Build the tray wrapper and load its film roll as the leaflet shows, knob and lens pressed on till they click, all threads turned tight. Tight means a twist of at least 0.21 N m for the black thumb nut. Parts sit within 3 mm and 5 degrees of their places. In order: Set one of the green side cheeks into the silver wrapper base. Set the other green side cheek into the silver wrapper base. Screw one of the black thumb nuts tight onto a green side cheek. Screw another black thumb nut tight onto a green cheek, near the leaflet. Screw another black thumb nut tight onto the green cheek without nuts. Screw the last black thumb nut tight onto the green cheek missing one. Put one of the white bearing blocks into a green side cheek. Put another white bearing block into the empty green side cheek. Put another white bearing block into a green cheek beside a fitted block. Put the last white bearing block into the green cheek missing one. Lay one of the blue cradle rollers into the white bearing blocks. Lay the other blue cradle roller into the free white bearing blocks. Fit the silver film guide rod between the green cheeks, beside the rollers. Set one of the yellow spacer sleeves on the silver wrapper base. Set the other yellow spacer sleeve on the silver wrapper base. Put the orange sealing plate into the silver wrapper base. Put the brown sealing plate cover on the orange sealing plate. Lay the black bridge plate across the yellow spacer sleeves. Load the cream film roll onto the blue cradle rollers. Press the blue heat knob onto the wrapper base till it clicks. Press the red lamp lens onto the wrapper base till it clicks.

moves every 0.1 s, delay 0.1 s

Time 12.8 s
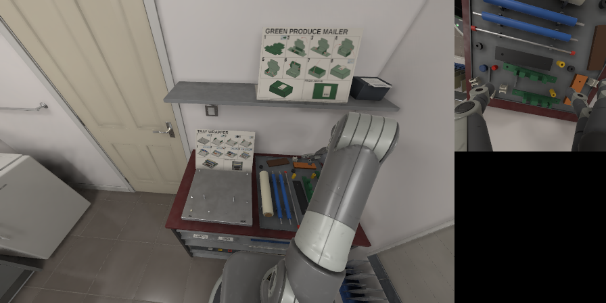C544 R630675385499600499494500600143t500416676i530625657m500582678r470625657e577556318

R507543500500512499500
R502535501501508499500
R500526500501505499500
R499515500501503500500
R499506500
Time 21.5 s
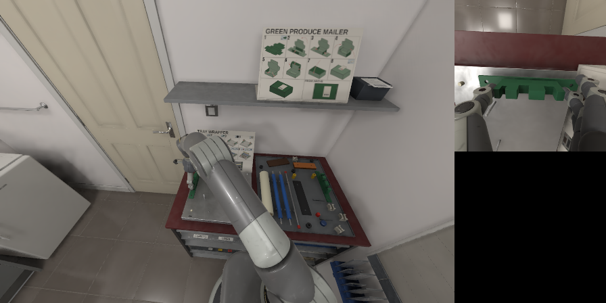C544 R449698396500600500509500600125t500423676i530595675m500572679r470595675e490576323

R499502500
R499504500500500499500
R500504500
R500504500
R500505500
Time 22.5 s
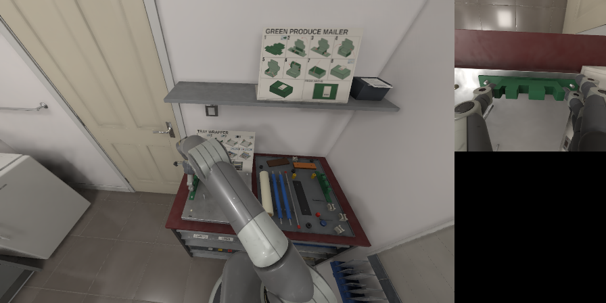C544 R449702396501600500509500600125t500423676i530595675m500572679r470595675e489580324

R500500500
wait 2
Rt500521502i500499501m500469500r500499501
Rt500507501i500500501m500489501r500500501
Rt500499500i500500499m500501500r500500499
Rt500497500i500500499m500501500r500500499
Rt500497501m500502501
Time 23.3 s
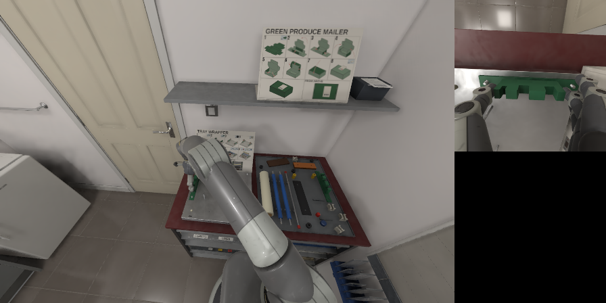C544 R449703396501600500509500600128t500422676i530595676m500574679r470595676e489580324

Rt500498501i500501500m500502501r500501500
Rt500498500i500502499m500502500r500502499
Ri500514493m500503500r500514493
R501499500i500519490m500504499r500519490
R501490500t500498499i500521487r500521487
R502481500t500497499i500515489m500503499r500515489
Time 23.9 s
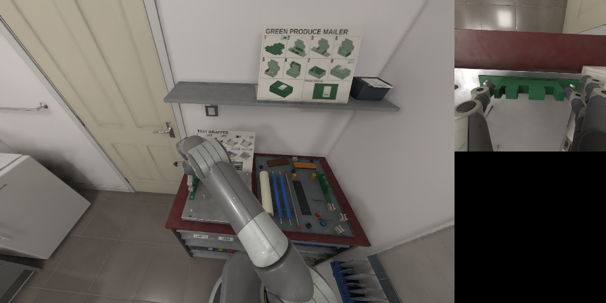C544 R449702396501600500509500600136t500419676i530607669m500578679r470607669e489580324

R512477499i500510492r500510492
R525478499m500502500
R539484501i500503497r500503498
R549491501m500501500r500502499
R553496500i500501499
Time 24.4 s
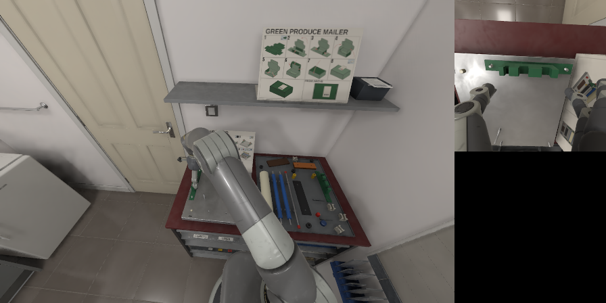C544 R459692397501600501509499600143t500416676i530623658m500582678r470624657e495570321

R552498500
R552499500i500501500
R552499500
R552499500
R553499500r500502498
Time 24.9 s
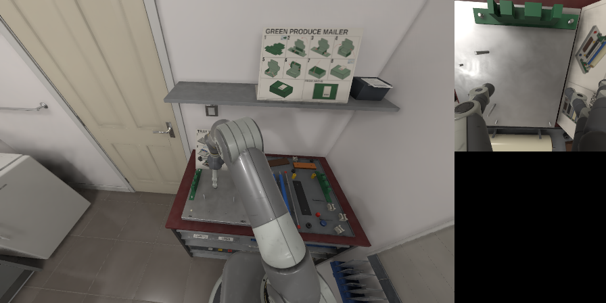C544 R489691397501600500509499600143t500416675i530626656m500582678r470623658e509560322

R553500500
R552500500e521494502
R552500500e521495502
R552500500e524496502
R553500500e525497503
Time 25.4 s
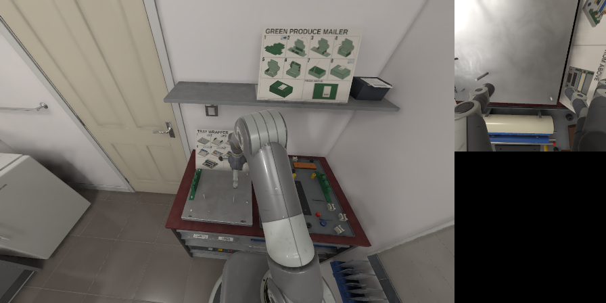C544 R518691397501600500509500600143t500416675i530625657m500582678r470623659e523556323

R553500500e524498503
R552500500e524499503
R551500500e525500503
R552499500e525501503
R552500500e525502504
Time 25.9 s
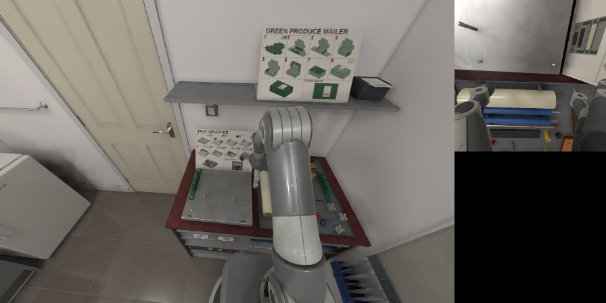C544 R547691397501600500509500600143t500416675i530625657m500582678r470623659e537554325

R552500500e525503504
R552500500500501501500e525505504
R553500500e525506504
R553500500e526507503
R552500501
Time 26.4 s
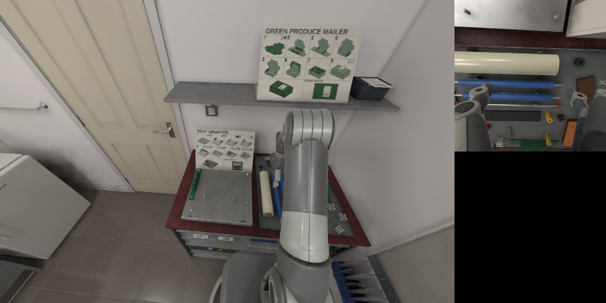C544 R577691397500600500510500599143t500416675i530625657m500582678r470623659e551557327

R552500500
R552500500
R552500500
R552500500
R552500500
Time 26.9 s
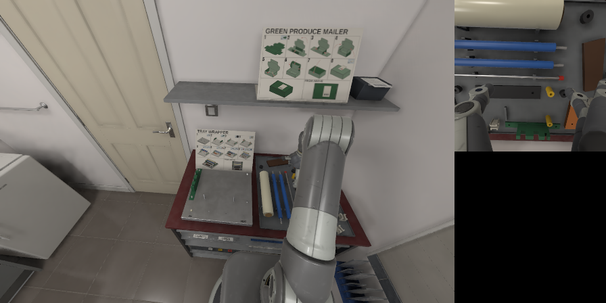C544 R606691397500600500510500599143t500416675i530625657m500582678r470623659e567562329

R552500500
R552500500
R552501500
R552502500
R552503500
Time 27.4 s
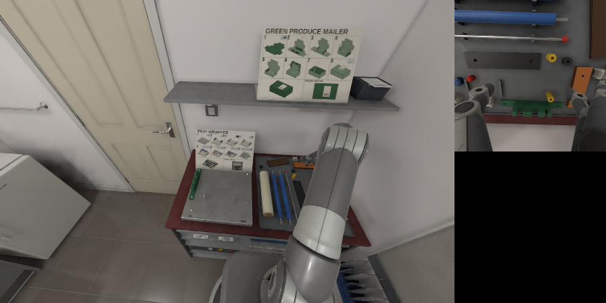C544 R635691398500600500510500599143t500416675i530625657m500582678r470623659e583573330

R550504500
R545506500
R537508500
R525511500
R513512500
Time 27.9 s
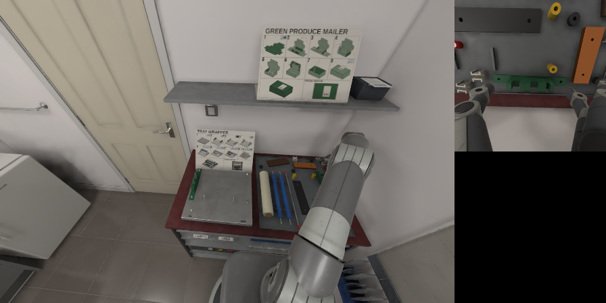C544 R661694398499600500510500599143t500416675i530625657m500582678r470623659e598591330

R505508500
hold
hold
hold
hold
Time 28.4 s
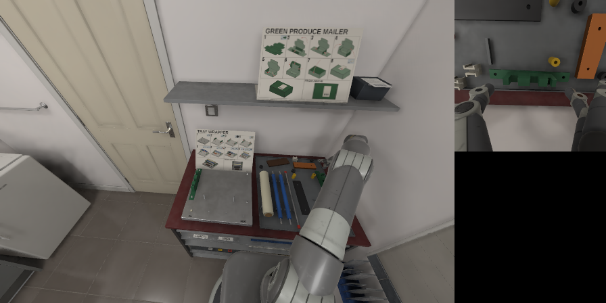C544 R665697398500600500510500599143t500416675i530625657m500582678r470623659e600595330

hold
R499500500
hold
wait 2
R499507500
R499515500
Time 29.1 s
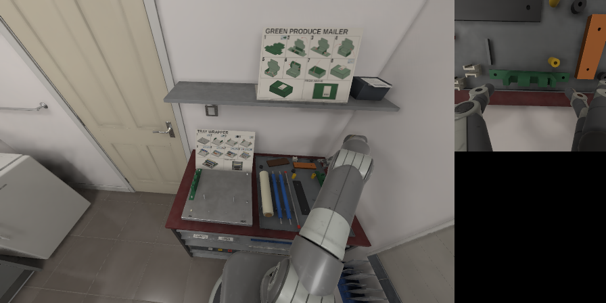C544 R664697398500600500510500599143t500416675i530625657m500582678r470623659e600595330

R499519500
R500518500
R500516499
R500513500
R500510500
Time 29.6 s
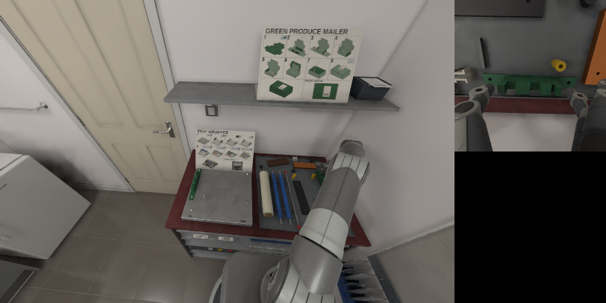C544 R664706398500600500510500599143t500416675i530625657m500582678r470623659e601600331

R500507500
R500503500
hold
hold
Rt500505501m500497500r500502498
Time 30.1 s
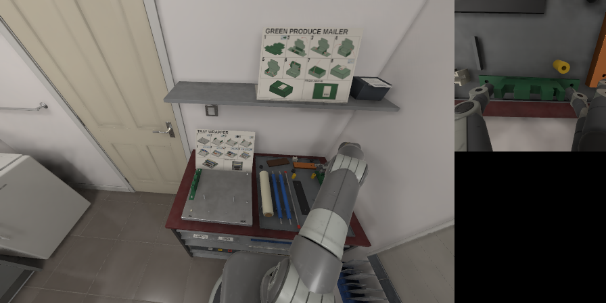C544 R664710398500600500510500599143t500416675i530625657m500582678r470623659e601602331

Rt500511501m500489500
Rt500507501m500499500
Rt500506502i500498502m500491502r500501499
Rt500513503i500495504m500477504r500498502
Rt500524503i500492507m500461502r500494505
Rt500525502i500492506m500461501r500492506
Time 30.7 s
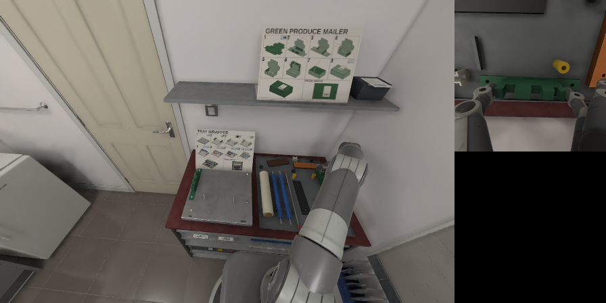C544 R664709398500600500510500599127t500423677i530623659m500574680r470621660e601602331

Rt500527502i500492506m500461500r500492506
Rt500526501i500492506r500494504
Ri500492505r500498501
Ri500492505m500460500
R500499500i500493504m500459500r500503498
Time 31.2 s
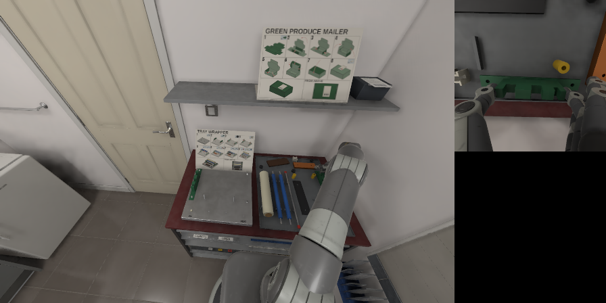C544 R664709398500600500510500599125t500425677i530610668m500574680r470606672e601602331

R499492500500502500500i500493504
R499482500500504500500i500493504r500504497
R496475500500508500500
R491472499499513500500
R483474499499516500500
